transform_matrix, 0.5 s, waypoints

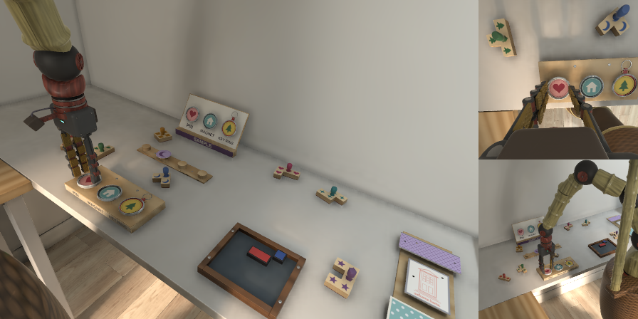R 428 341 857, 0 0 -100, 5 -100 0, 47. Base. Camera 145 -280 1312, 72 43 -55, 57 -82 10
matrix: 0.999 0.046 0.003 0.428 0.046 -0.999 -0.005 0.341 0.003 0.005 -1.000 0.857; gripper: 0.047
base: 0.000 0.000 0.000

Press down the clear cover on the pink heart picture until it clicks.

matrix: 0.999 0.046 0.001 0.427 0.046 -0.999 -0.006 0.340 0.001 0.006 -1.000 0.852; gripper: 0.041
